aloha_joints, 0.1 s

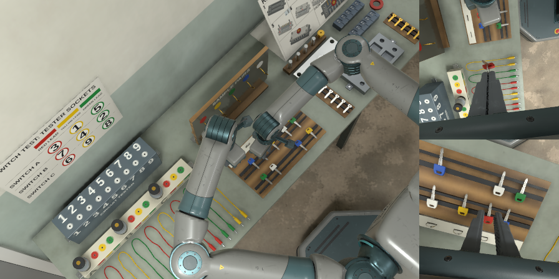R joints 86 9 -102 95 -96 78 78, 557 52 72, 1 0 -100, -14 99 0, 20. L joints 101 42 -83 107 102 -102 -24, 569 218 324, 0 0 -100, -100 1 0, 1. Torso joints 748. Base. Camera 185 508 1813, 30 -19 -94, -71 -70 -8
[1.760, 0.738, -1.440, 1.861, 1.781, -1.778, -0.425, 0.01, 1.503, 0.158, -1.779, 1.649, -1.668, 1.356, 1.364, 0.16, 0.748, 0.000, 0.000, 0.000]

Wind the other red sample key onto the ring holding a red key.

[1.760, 0.737, -1.440, 1.860, 1.781, -1.778, -0.425, 0.00, 1.480, 0.151, -1.792, 1.631, -1.688, 1.341, 1.377, 0.16, 0.747, 0.000, 0.000, 0.000]
